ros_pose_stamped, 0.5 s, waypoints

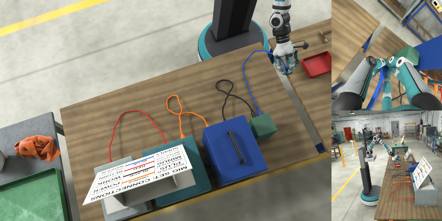R 714 -134 250, 77 0 -64, -20 -95 -24, 12, tips 0 -11 146, 9 -2 145, 6 10 146, -10 16 146, -18 -7 145. Base. Camera 1150 -770 1490, -34 1 -94, 30 95 -10
pose: {position: {x: 0.7141, y: -0.1336, z: 0.2502}, orientation: {x: -0.893, y: 0.142, z: -0.422, w: 0.068}}
gripper: {position: 0.0117}
thumb: {thumb_x: 0.0000, thumb_y: -0.0115, thumb_z: 0.1459}
index: {index_x: 0.0090, index_y: -0.0025, index_z: 0.1446}
middle: {middle_x: 0.0064, middle_y: 0.0098, middle_z: 0.1458}
ring: {ring_x: -0.0095, ring_y: 0.0158, ring_z: 0.1460}
little: {little_x: -0.0181, little_y: -0.0065, little_z: 0.1450}
base: {forward: 0.0000, left: 0.0000, turn_left: 0.000}

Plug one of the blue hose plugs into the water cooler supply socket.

pose: {position: {x: 0.6223, y: -0.1615, z: 0.3267}, orientation: {x: -0.895, y: 0.143, z: -0.417, w: 0.069}}
gripper: {position: 0.0000}
thumb: {thumb_x: 0.0000, thumb_y: 0.0026, thumb_z: 0.1372}
index: {index_x: -0.0053, index_y: 0.0033, index_z: 0.1352}
middle: {middle_x: -0.0030, middle_y: -0.0077, middle_z: 0.1333}
ring: {ring_x: -0.0021, ring_y: -0.0037, ring_z: 0.1345}
little: {little_x: -0.0028, little_y: 0.0041, little_z: 0.1348}
base: {forward: 0.0000, left: -0.0001, turn_left: 0.000}
